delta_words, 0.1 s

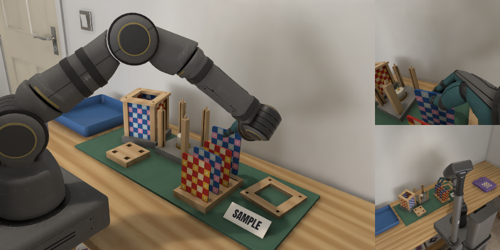R 121 397 825, -57 66 49, 65 0 76, 0, tips 13 32 104, 17 43 106, 3 45 104. Base. Camera 559, 1 41 91, 100 -3 0

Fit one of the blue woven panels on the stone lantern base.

R left 24 up 53 away 10 tipright 1 open 1t501508498i500493497m500498499 B500500500
